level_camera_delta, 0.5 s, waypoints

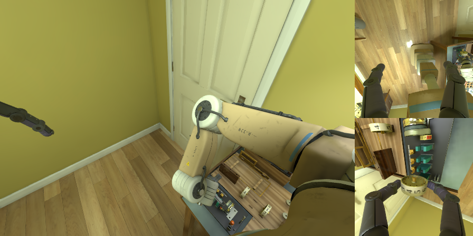R 145 643 294, 26 86 45, -74 48 -47, 52, tips 0 -34 146, 0 35 146. L -331 208 169, 0 100 0, 87 0 50, 126, tips 0 75 146, 0 -74 147. Base. Head -30 40. Camera 738, 0 65 76, 100 0 0

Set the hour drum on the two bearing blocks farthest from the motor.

R500505500500500500485t500514497i500481495 L501500501 B500500500 E501500
